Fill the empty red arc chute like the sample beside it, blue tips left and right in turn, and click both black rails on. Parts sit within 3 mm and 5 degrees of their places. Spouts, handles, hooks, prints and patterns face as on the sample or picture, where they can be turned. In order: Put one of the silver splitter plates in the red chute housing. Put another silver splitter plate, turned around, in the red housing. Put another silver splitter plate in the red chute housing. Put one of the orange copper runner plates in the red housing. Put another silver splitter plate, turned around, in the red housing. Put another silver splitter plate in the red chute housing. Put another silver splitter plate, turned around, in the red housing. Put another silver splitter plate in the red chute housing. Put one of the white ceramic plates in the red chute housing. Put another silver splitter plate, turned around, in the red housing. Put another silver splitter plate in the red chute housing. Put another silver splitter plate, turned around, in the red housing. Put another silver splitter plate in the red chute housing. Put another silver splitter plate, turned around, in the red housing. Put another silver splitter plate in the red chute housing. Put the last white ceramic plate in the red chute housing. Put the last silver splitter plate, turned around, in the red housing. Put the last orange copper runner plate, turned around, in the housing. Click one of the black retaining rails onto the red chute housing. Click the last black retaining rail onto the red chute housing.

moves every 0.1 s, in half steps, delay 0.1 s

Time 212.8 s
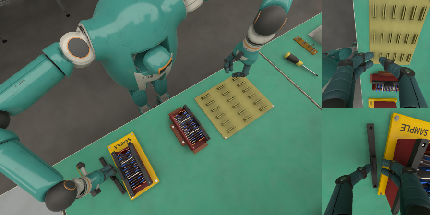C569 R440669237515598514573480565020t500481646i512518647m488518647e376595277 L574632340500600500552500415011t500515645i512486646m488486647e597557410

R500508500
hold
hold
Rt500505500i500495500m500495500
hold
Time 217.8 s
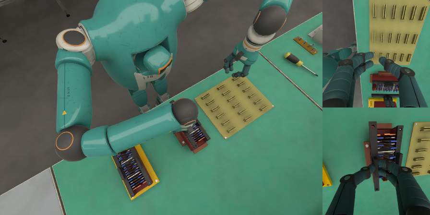C569 R520649285511599507584487552003t500490644i512510646m488510646e441597262 L574632340500600500552500415011t500515645i512486646m488486647e597557410

R500514497
R501516498
R500516500
R500516500
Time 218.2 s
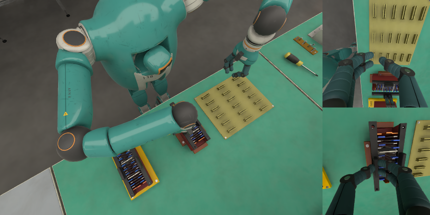C569 R520652284511599507585487552003t500490644i512510646m488510646e441599262 L574632340500600500552500415011t500515645i512486646m488486647e597557410

R500514500
R500512500
R500510500
R500506500
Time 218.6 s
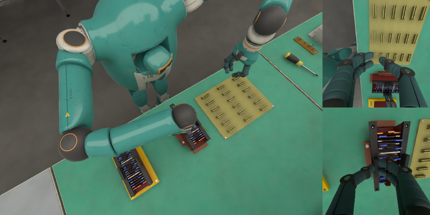C569 R520655284511599507585487552003t500490644i512510646m488510646e441600262 L574632340500600500552500415011t500515645i512486646m488486647e597557410

hold
hold
R500508500
R500514500
R500520500
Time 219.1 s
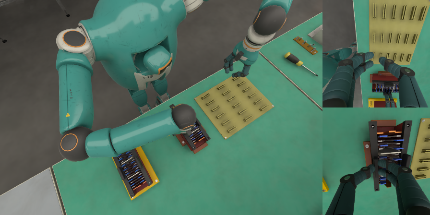C569 R520656284511599507585487552003t500490644i512510646m488510646e441601262 L574632341500600500552500415011t500515645i512486646m488486647e597557410

R500526500
R500530500
R500534500
R500534500
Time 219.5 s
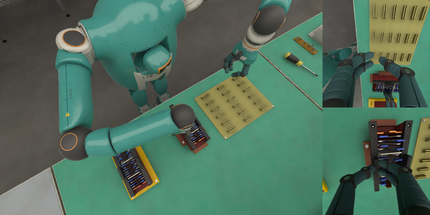C569 R520656284512599507585486552002t500491644i512511645m488510645e441601262 L574632341500600500552500415011t500515645i512486646m488486647e597557410

R500534500
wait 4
R500526500
R500518500
R500510500
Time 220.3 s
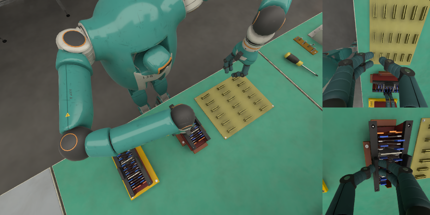C569 R520656284511599507585487552002t500491644i512511645m488510645e441601262 L574632341500600500552500415011t500515645i512486646m488486647e597557410

R500504500
R500500500
R500498500
hold
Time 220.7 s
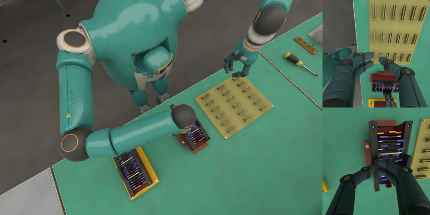C569 R520656284511599507585487552003t500491644i512511645m488510646e441601262 L574632340500600500552500415011t500515645i512486646m488486647e597557410

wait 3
Rt500531480i500475487m500475487
Rt500511495i500491497m500491497
Rt500499500i500501500m500501500
Rt500498500i500502500m500502500
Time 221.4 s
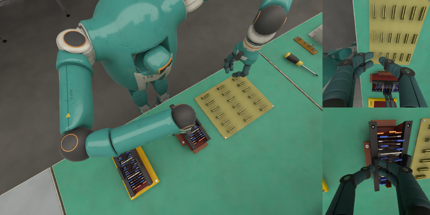C569 R520656284511599507585487552004t500489645i512511646m488511646e441601262 L574632340500600500552500415011t500515645i512486646m488486647e597557410

Rt500498500i500503500m500503500
Rt500497499i500504499m500504499
Rt500495500i500505500m500505500
Rt500494500
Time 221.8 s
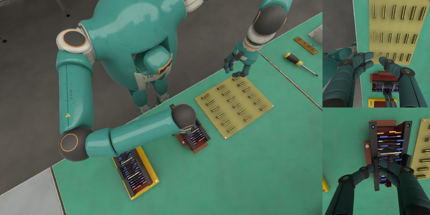C569 R520656284511599507585487552011t500486644i512514646m488514646e441601262 L574632340500600500552500415011t500515645i512486646m488486647e597557410

Rt500496501i500503501
hold
R500500500t500499501
R500490500
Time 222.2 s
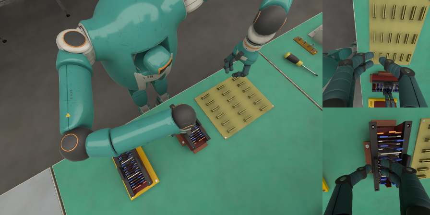C569 R520656284511599507585487552020t500481645i512518646m488518646e441601262 L574632340500600500552500415011t500515645i512486646m488486647e597557410

R500474500
R500442500
R497416500
R480410500
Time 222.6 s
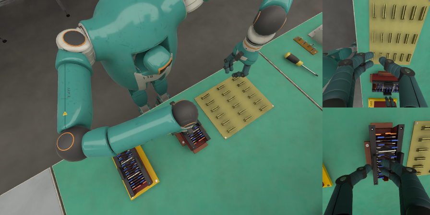C569 R520644284511599507585487552020t500481646i512518646m488518646e441594262 L574632340500600500552500415011t500515645i512486646m488486647e597557410

R457424499
R420452501e427468493
R390480500e395480494
R384496503502500501500
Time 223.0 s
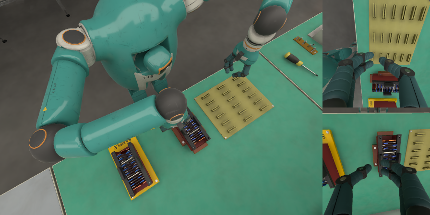C569 R504632284511599507585487552020t500481646i512518646m488518646e426587261 L574632340500600500552500415011t500515645i512486646m488486647e597557410

R396500502
R433500501
R466502501
hold
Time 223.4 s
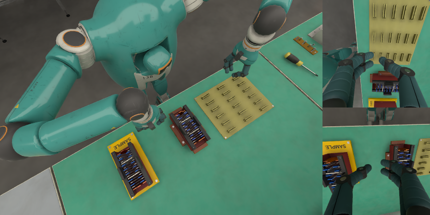C569 R488632285511599507585487552020t500481646i512518646m488518646e410587262 L574632340500600500552500415011t500515645i512486646m488486647e597557410

hold
hold
hold
hold
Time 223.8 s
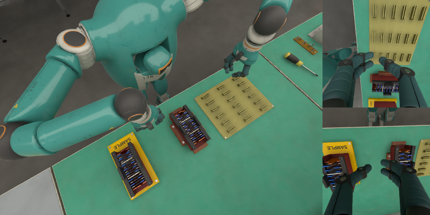C569 R488632285510599507585487552020t500481646i512518646m488518646e410587262 L574632340500600500552500415011t500515645i512486646m488486647e597557410

hold
hold
hold
hold
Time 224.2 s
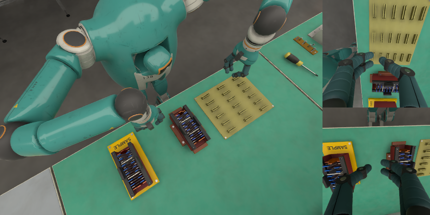C569 R488632285510599507585487552020t500481646i512518646m488518646e410587262 L574632340500600500552500415011t500515645i512486646m488486647e597557410

hold
hold
hold
hold
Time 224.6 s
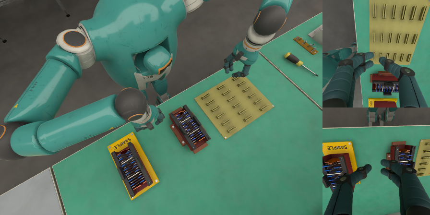C569 R488632285510599507585487552020t500481646i512518646m488518646e410587262 L574632340500600500552500415011t500515645i512486646m488486647e597557410

done
